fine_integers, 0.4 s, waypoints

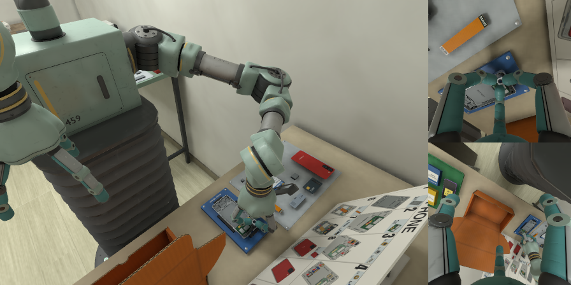R 312 -120 299, 0 0 -100, 0 100 0, 142, tips 0 -82 147, 71 41 147, -71 41 147. L 492 198 22, 0 0 -100, 100 -1 0, 12, tips 0 14 132, 12 -7 133, -12 -7 132. Base. Camera 684 -86 608, -57 48 -66, 67 75 -4
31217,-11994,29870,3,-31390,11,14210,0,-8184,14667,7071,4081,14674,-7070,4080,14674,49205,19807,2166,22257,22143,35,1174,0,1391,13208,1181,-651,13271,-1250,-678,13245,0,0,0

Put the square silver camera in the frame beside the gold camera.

31266,-12044,29846,-1,-31399,0,14210,0,-8180,14669,7068,4079,14675,-7068,4079,14675,49212,19811,1486,22460,21951,9,0,0,1166,13084,798,-459,13051,-863,-519,12961,-30,34,1
